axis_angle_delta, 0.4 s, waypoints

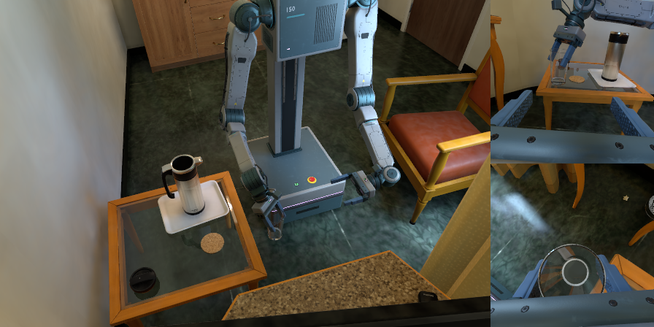R 606 -310 590, 38 31 -87, 64 -77 1, 68. L 565 -30 608, -5 -99 -11, -100 5 0, 110. Camera 1348 -585 1692, -69 16 -70, 28 96 -6

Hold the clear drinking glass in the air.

right position: -3.4 14.5 4.4; rotation: 0.02 0.01 1.00 21.1; gripper: 5.8
left position: 0.0 0.0 0.0
